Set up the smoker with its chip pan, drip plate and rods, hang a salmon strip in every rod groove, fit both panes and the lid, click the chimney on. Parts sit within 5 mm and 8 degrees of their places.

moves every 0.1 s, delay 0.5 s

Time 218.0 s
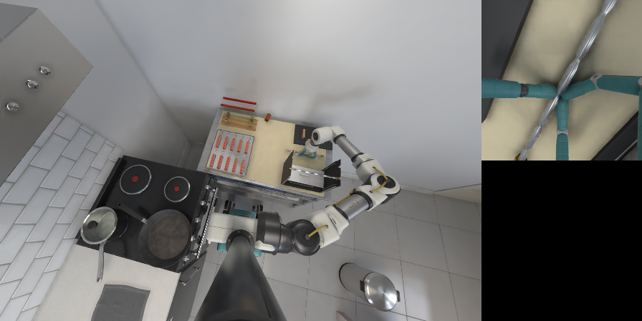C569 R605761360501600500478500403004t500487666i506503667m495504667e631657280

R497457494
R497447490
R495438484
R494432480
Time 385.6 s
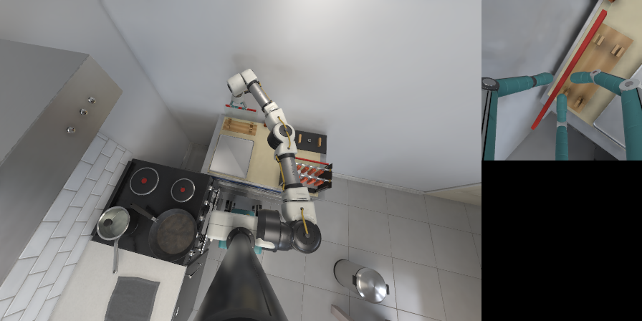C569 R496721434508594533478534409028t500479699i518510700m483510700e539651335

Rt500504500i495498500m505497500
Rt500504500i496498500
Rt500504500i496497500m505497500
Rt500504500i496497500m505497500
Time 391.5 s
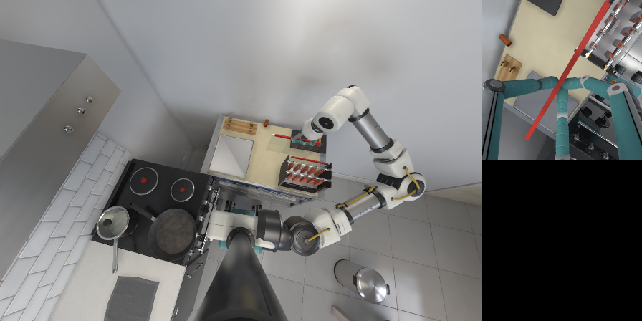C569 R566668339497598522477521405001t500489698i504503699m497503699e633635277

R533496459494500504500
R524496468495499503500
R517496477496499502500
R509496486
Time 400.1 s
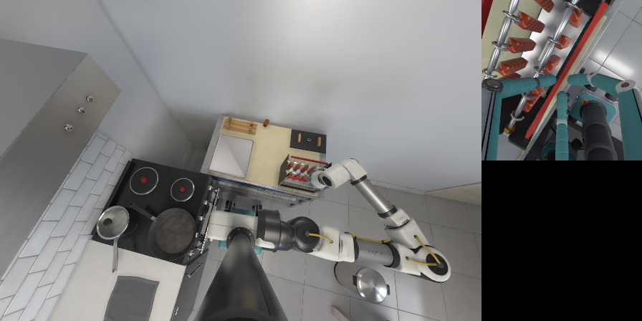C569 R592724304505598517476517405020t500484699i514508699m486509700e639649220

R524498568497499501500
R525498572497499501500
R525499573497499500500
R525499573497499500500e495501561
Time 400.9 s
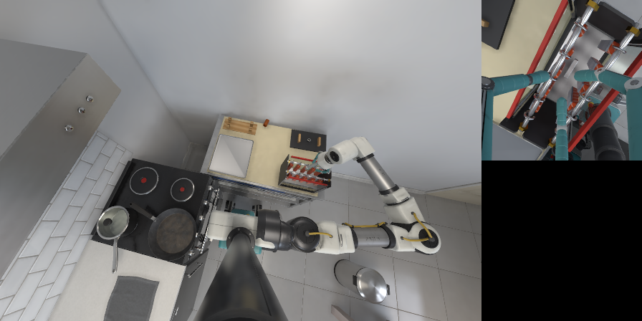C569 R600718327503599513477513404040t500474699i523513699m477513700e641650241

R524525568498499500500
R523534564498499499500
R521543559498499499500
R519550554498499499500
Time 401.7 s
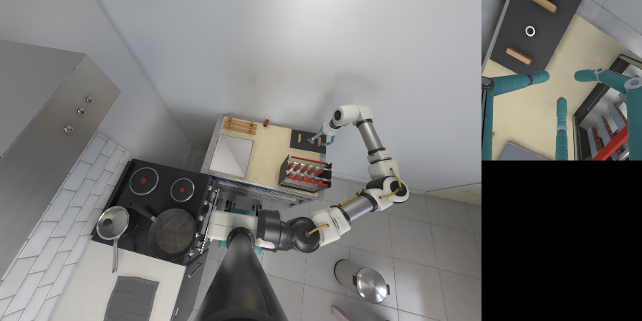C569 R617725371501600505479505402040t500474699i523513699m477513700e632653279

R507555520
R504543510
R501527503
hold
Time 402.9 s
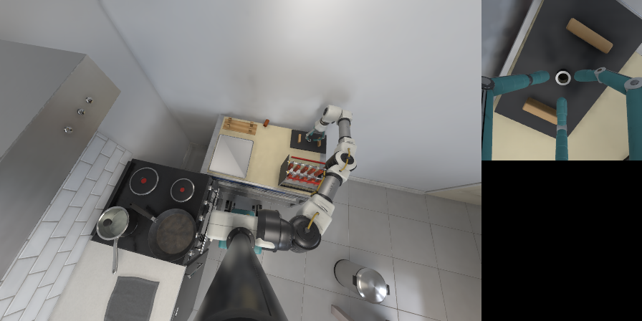C569 R627763397500600501480501402040t500474699i523513699m477513700e607670310

R498498497
hold
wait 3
R498508498
R498518497500500501500
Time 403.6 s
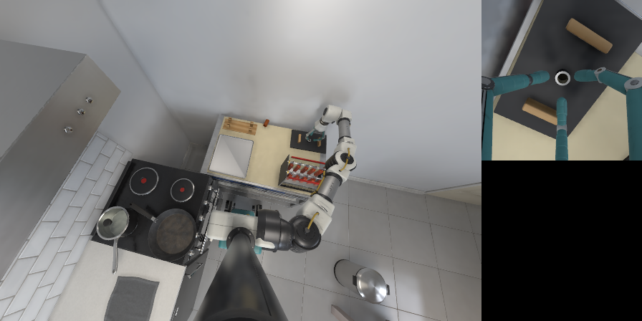C569 R627763396501600500480500402040t500474699i523513699m477513700e607670310

R497525497
R497524498
R497516498
hold
hold
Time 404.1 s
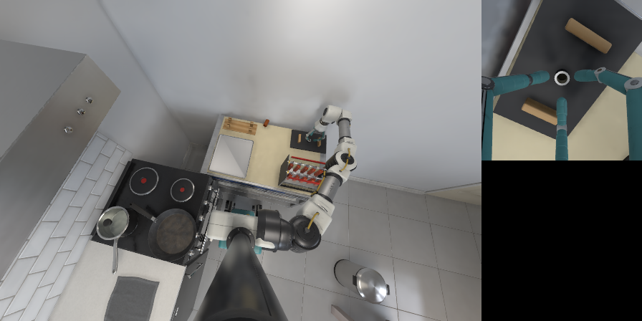C569 R627763396501600500480501402040t500474699i523513699m477513700e607670310

Rt500502500i498499500m503498500
Rt500505500i496498500m505497500
hold
Rt500505500i496498500m505497500
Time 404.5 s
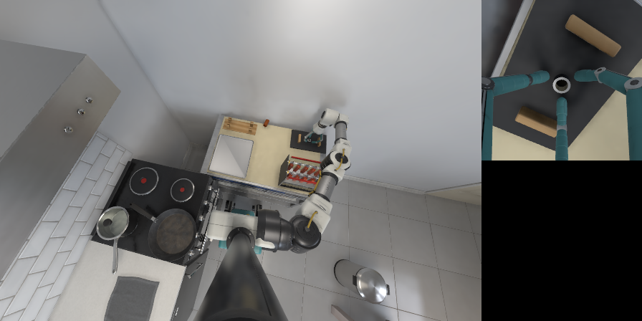C569 R627771396500600500480500402040t500474699i523513699m477513700e603675312

Rt500505500i496497500m505497500
Ri496497500m505497500
Rt500504500i496498500m505497500
Rt500500501i499500500m500500499
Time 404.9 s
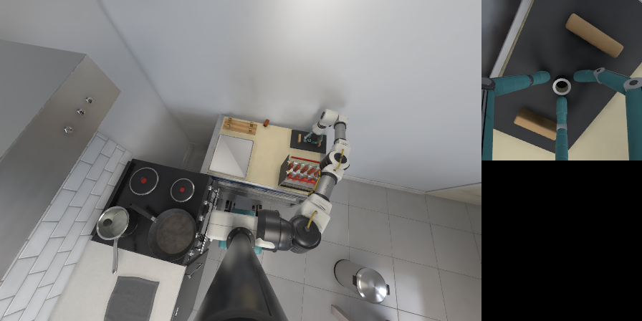C569 R627772396500600500480500402035t500476699i521512699m480512700e603675312

Rt500506498i493496497m508495496
Rt500512495i485491494m516491493
Rt500514495i483490493m518490493
Rt500512496i484491494
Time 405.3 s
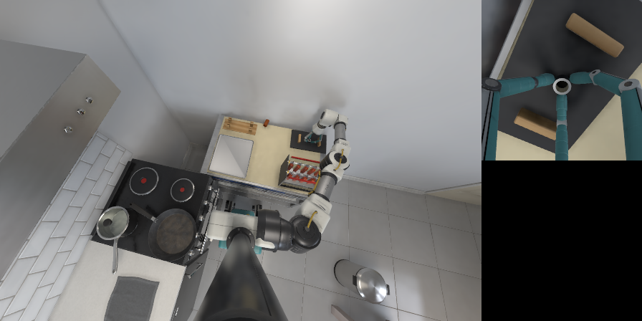C569 R627772396500600500480500402023t500482700i516509700m485508700e603675312

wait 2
Ri484490494
R498496497
R498487497
R498477496
R496465492t500512496i482490493m518491494
R493455486t500514495i480488491m520490492
R490446477501500500500t500516494i477487490m522489491
R487440469t500517494i476486490m523488490
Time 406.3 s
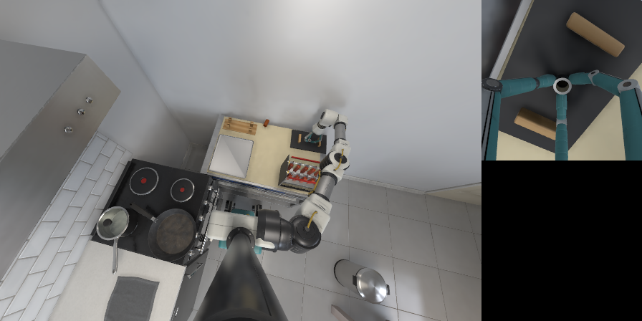C569 R627772396500600500480500402020t500484699i515509699m487507699e603675312

R485436464501500500500
R483435460501500500500
R482435460
R482435460501500500500
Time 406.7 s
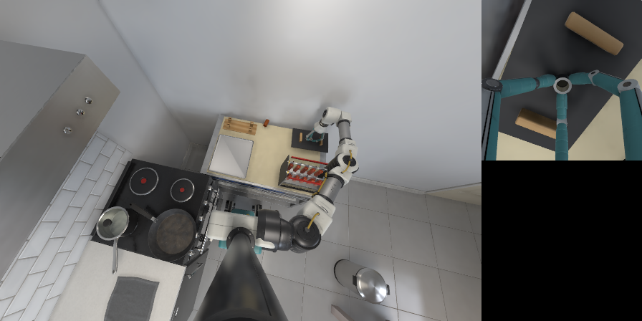C569 R625763394500600500480500402019t500484698i515509699m487508699e609671307

R483435460
R483435460501501500500e520476465
R482437458e517478467
R480440455e517481465
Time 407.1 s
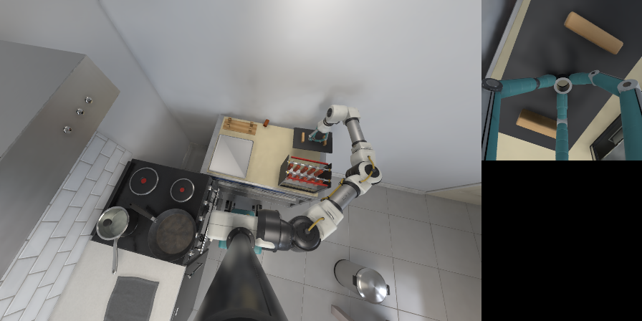C569 R621744384500600502480502402019t500485698i515509699m488508699e622662294

R478447449500500500500e515485462
R477455444501500500500e515489459
R475467438e515493453
R473478434501501500500
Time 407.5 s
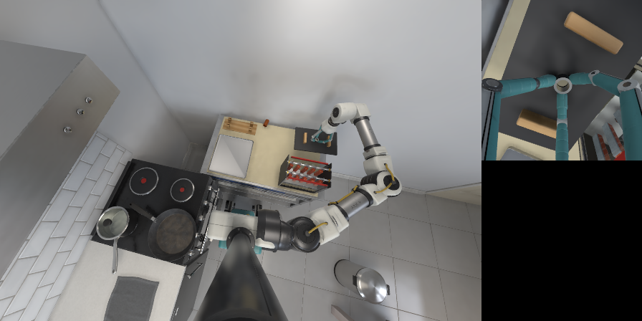C569 R616725372501600504479504402019t500485698i515509699m488508699e630654282

R472490432
R471500432
R472507433500500500500
R473510437t500516495i476485489
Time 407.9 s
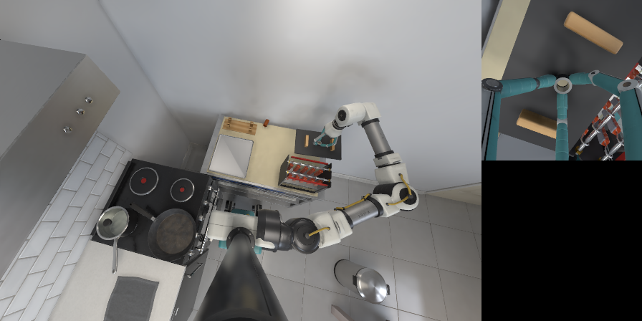C569 R610710357501600505479505402019t500485698i515509699m488508699e636649271

R478509448
R482506460
R488503476
R493500487
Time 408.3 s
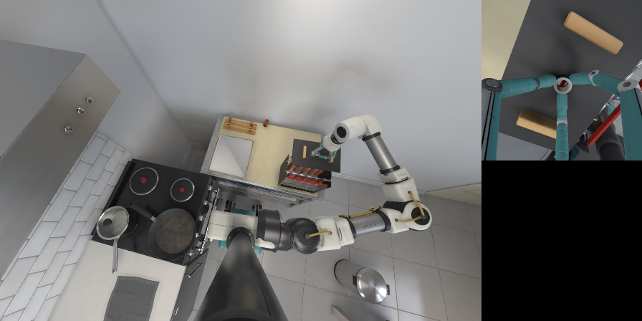C569 R602707337502600507478507403019t500485698i515509699m488508699e640648256

hold
hold
hold
hold
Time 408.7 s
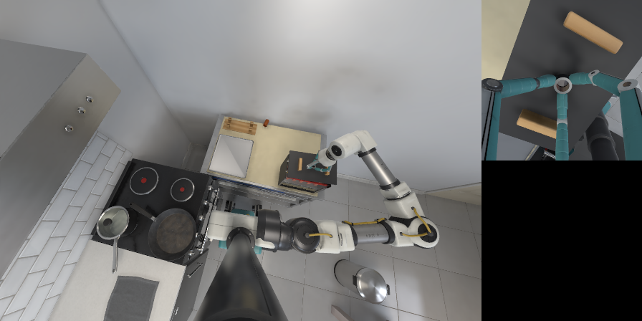C569 R596711322502600507478507403019t500485698i516509699m488508699e641649243

hold
hold
R499497500501501500500
hold
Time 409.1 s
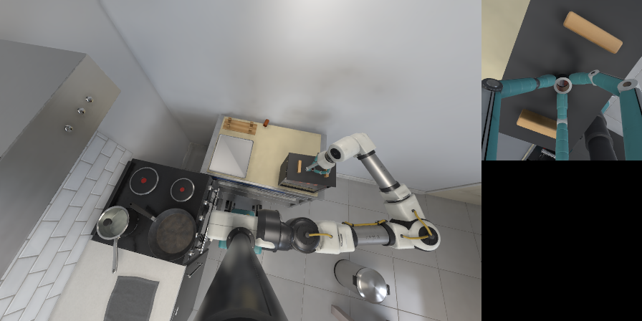C569 R595711320501600507478507403019t500485699i516509699m488508699e641649241

hold
R498497500
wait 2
R497501500499501500500
R497505500498503500500
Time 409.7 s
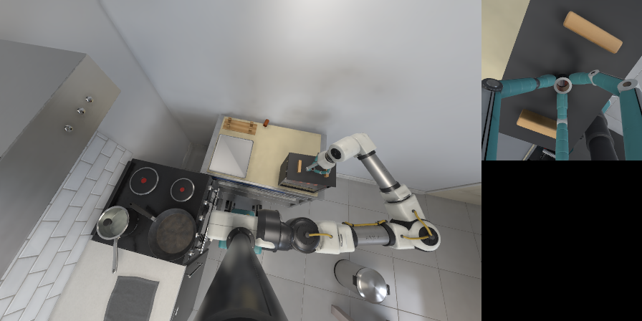C569 R595711320501600507478507403019t500485699i516509699m488508699e641649241

R496509500497504500500
R496510500498504500500
R497509500t501516495i475485489m522488491
R498508499
R498505500
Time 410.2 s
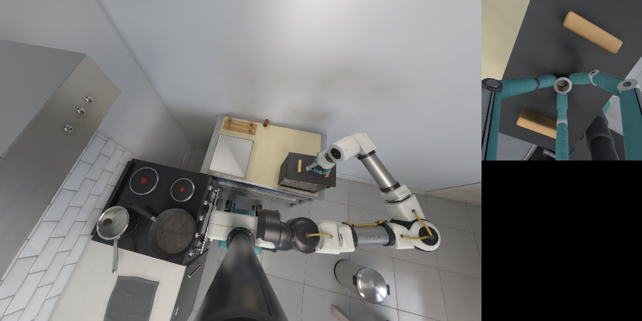C569 R595712320501600507477507403019t500485699i516509699m488508699e641649241

R499502502
R499499505
R499498506499500500500
R499499505498500500500
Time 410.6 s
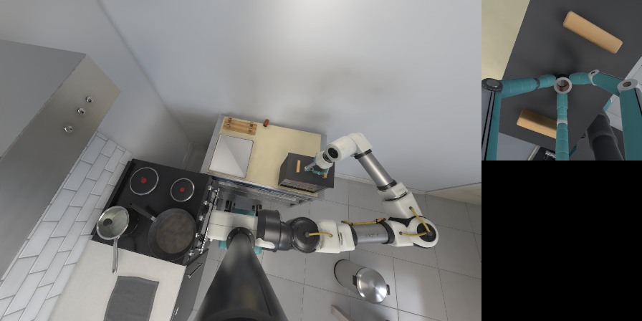C569 R594715320501600504473505404019t500485699i516509699m488508699e641650243

R499501503496500501500
R499502501495500501500
R499504500494500501500t501512496i482489492m516491493
R499503499t500504499i494496498m506497498
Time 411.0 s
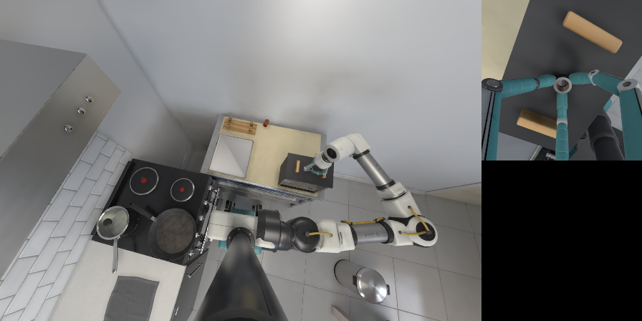C569 R595717321501600504473505404019t500484699i516508699m488508699e641650243

R499502499t500499500i500501500m500501500
Rt500499500i501501500m499501500
Rt500499500i501501500m498501500
Rt500498500i502501500m498501500
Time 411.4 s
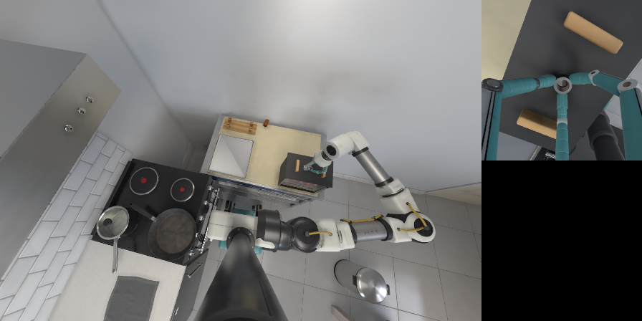C569 R595718322500600501473501404019t500485699i515509699m488508699e641651247

Rt500494500i504503500m494503500
R498499499t500494500m494503500
Ri502501500
hold
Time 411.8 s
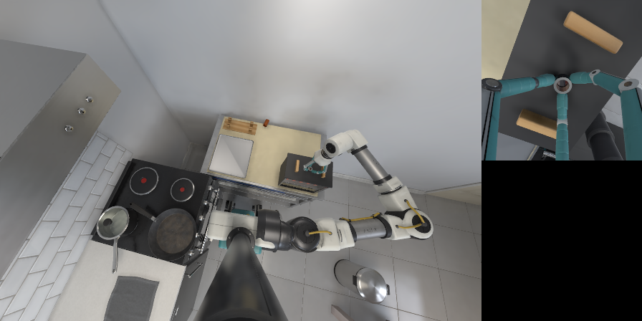C569 R595719322500600497473497404023t500483699i517510700m486509700e641651248

Rm499500500
R498497499
R498487499
R497477502501500500500t500497500i502501500m497501500
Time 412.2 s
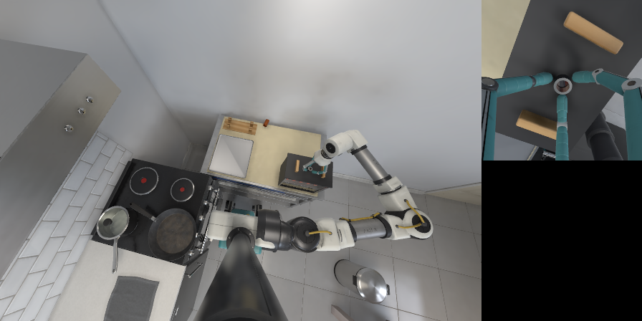C569 R595720322500600497473497404033t500477699i521512700m481511700e641651249

R491473511503501499500t500491500i507504500m492504500
R484475523506501498500m493504500
R475480538510502496500
R467485550513502495500
R462494558515502495500
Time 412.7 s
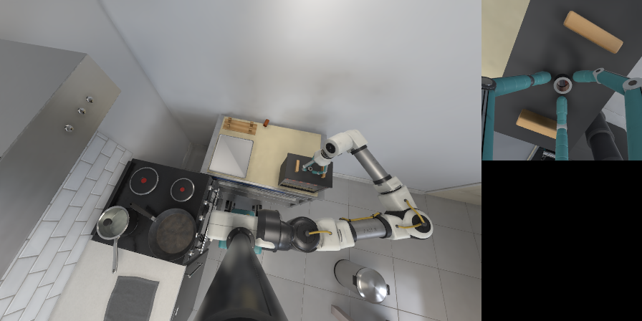C569 R595719322500600497473497404036t500476699i521512700m479512700e641651249

R460503561515502494500
R460513561517503494500e484497550
R460521560518503494500e483498547
R461528558519503494500
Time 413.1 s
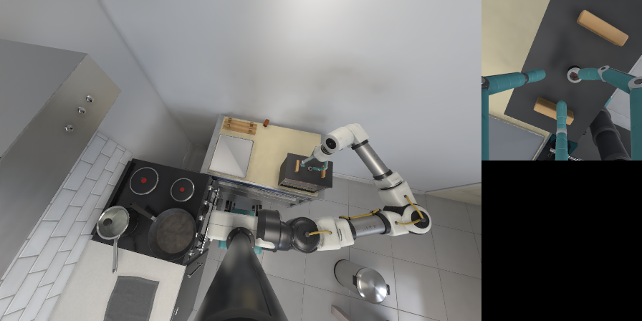C569 R592712328501600502472503404052t500467699i528516700m472516700e640650255

R462533556519503494500
R464537555518503494500
R464538555518503494500
R464540554518502494500
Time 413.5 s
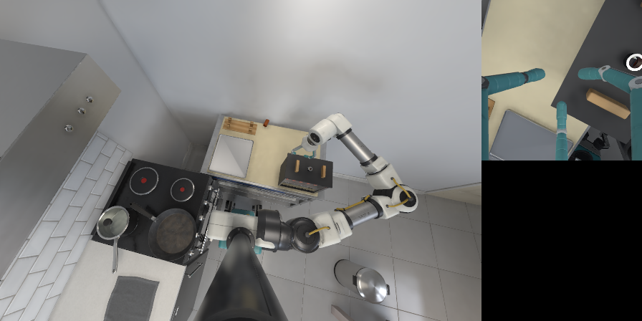C569 R581712348508598517470519406053t500467699i528516700m472516700e636650272

R463540554518502494500
R464541554517502494500
R464540554517502494500e457527542
R464540555517503494500
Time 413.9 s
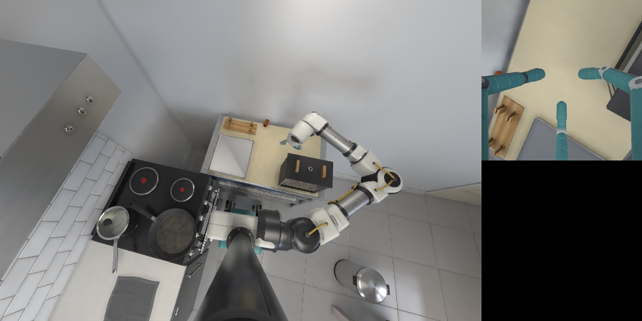C569 R571721367516592535469538413053t500467699i528516700m472516700e629652287

R464540555517503494500
R464541555517503494500
R465541555517502493500
R469542553516502494500e442528529
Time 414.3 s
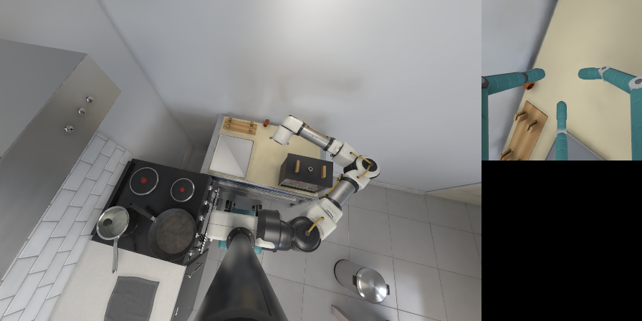C569 R560733385522583551470555422053t500467699i528516700m472516700e618659302

R475542550515502494500e441516528
R486536542e450503524
R496528532e464497517
R502516520503500499500e479497510
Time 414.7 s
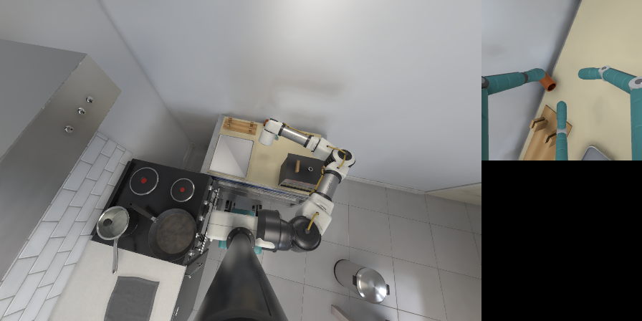C569 R551745404529572563471570434053t500467699i528516700m472516700e603669314

hold
hold
hold
hold
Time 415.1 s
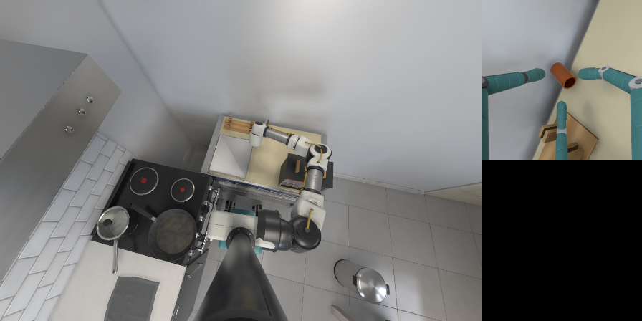C569 R543758420535559572475581446053t500467699i528516700m472516700e585675323

hold
hold
hold
hold
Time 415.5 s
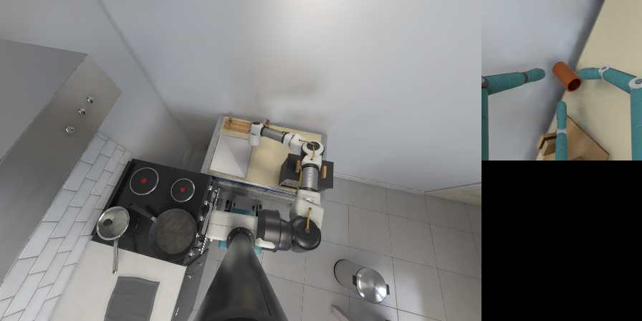C569 R544762425536557574475582449053t500467699i528516700m472516700e580674326

hold
R501509505e491498504
R502519511e481497507
R504523515e476497509
R504521517e477501507
R506516516
R507513515
R504508510
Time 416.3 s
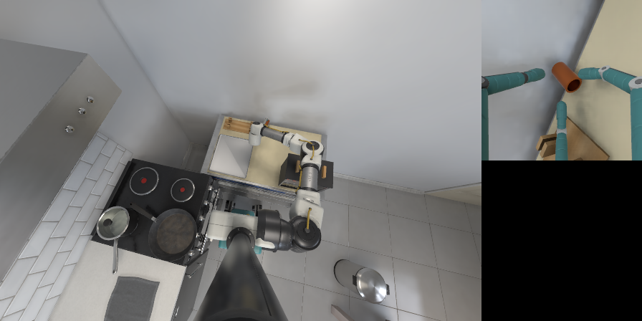C569 R544764426536557574475582448053t500467699i528516700m472516700e580674326

hold
hold
Rt500502500i497498500m503498500
Rt500504500i495497500m505497500
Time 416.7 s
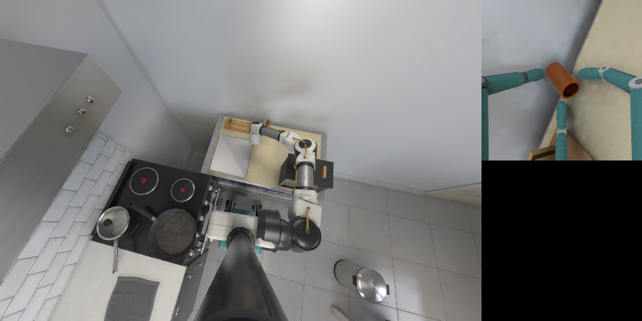C569 R546770432536557574475582449053t500467699i528516700m472516700e573674328

Rt500504500
Rt500504500i495497500m505497500
Rt500504500i496497500m505497500
Rt500504500i496497500m505497500
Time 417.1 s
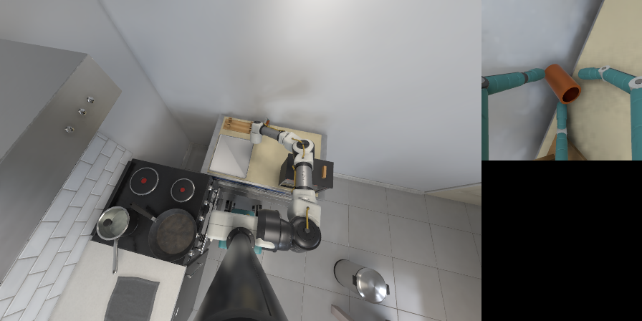C569 R547772434536557574475582448053t500467699i528516700m472516700e571676328

Rt500504501i495498500m501500500
Rt500504501i499501500
Rt500505500
Rt500506499
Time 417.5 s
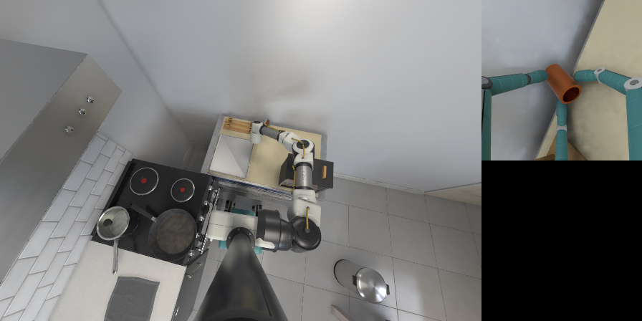C569 R547772434536557574475582448040t500472699i522513700m478513700e571676328

Rt500506499
Rt500501500i497498499m503498499
Rt500507498i488492496m513493496
Rt500514495i479487492m521487492
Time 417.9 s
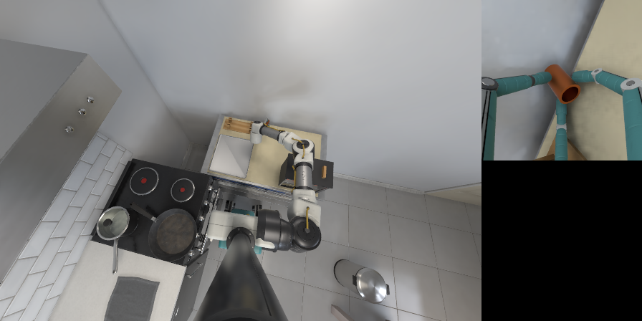C569 R547772434536557574475582448035t500478700i521512700m478512700e571676328

Rt500519493i474486490m526486490
R499499499i474488490
hold
hold
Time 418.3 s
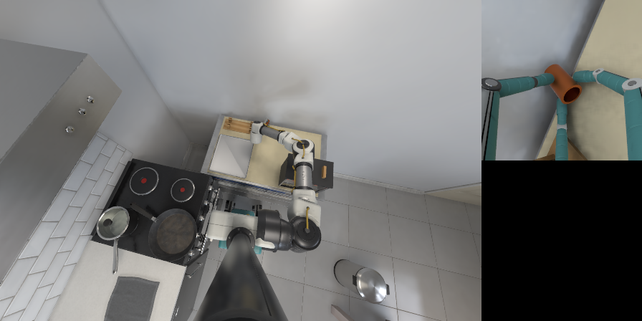C569 R547772434536557574475582449033t500481700i521512700m479512700e571676328

Rt500516495
R499498499i474489491m526488491
R498489497
R498477494
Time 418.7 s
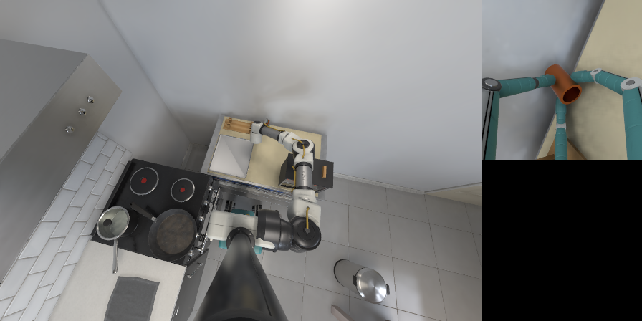C569 R547772434536557574475582449027t500484698i519510699m480510699e571676328

R501466489498500501500
R505459481496500502500t500514495i474488490m527488490
R511456470492500504500
R517455458489500506500e552459485
R522454450486500507500e557456479
R525455446485500507500t500513496i473489490m528489490e557457474
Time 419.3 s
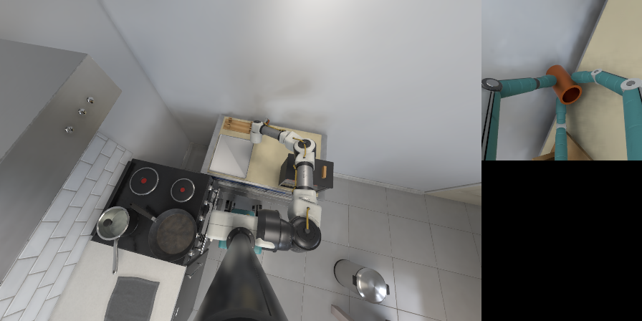C569 R547769433535557574475582448027t500485698i519511699m480510699e572674328

R525455444484500507500e555459470
R526455444483500507500
R525455444483500508500
R525455444483500508500
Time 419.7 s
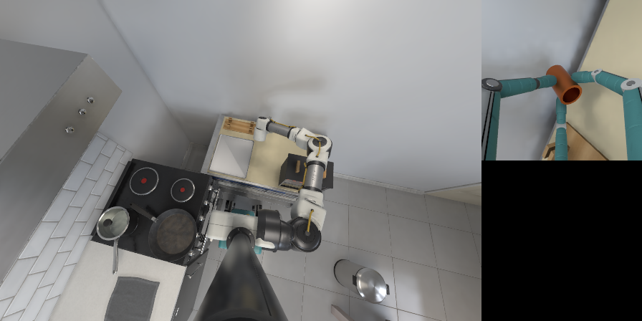C569 R551757423533565569472576442027t500485698i519511699m480511699e584664326

R525455444483500508500
R525456445483500508500i473490490m528490490
R526456445483500508500
R525456445483500508500e535482454
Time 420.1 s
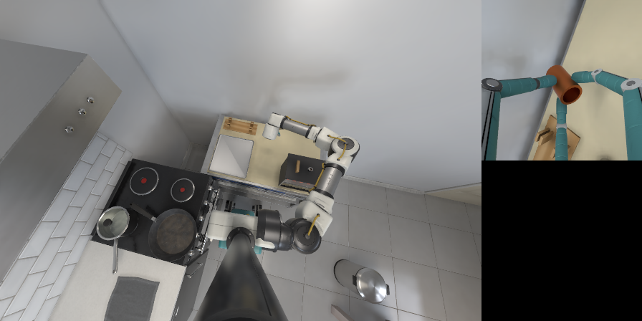C569 R558744406527577557466563430027t500486698i519511699m480511699e601651318

R526456445483500508500
R525456445484500508500t500512496i472491490
R526457445483500508500
R526459444483500508500
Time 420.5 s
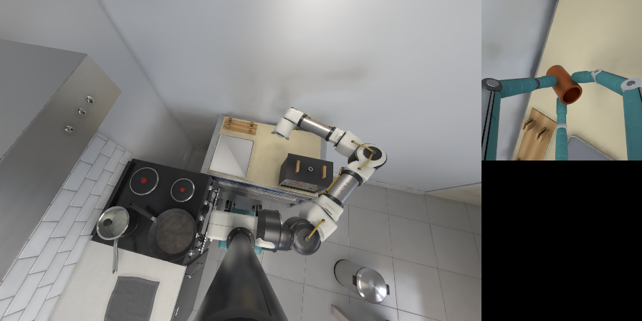C569 R566731388520588543462547421027t500486698i519511699m480511699e615642305

R527461443482500508500
R527464442482500508500
R528468441483500508500
R528474439483500507500
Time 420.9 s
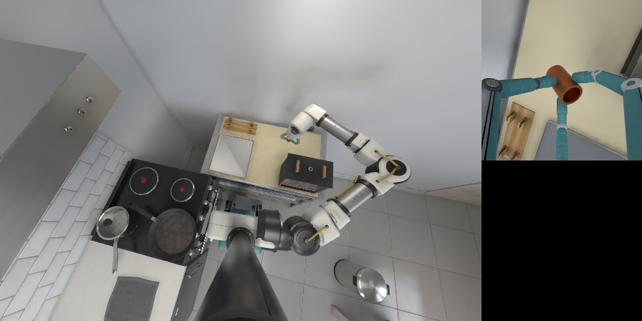C569 R573718371512596527458530414027t500486698i519511699m480512699e626637291

R529480437484500507500e516506453
R529486437484500507500t500511497i472492490m528491490
R526493442485500507500
R522499451487500506500
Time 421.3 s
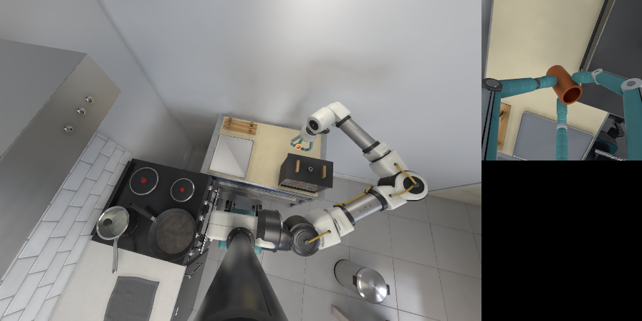C569 R581707352503600509457510410027t500486698i519511699m480512699e633636277

R515508465490500504500
R508514478
R503513489
R500508495
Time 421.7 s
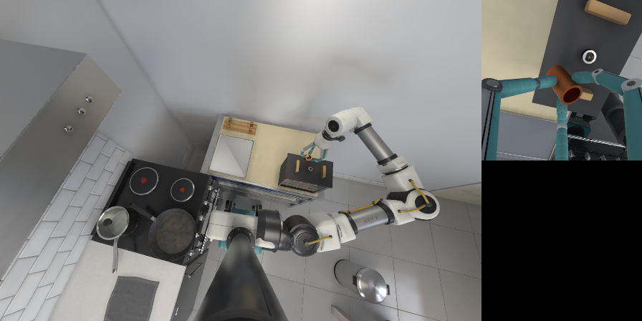C569 R590701332495600493457491410027t500486698i519512699m480512699e638638263

hold
Rt500509497m529491490
hold
hold
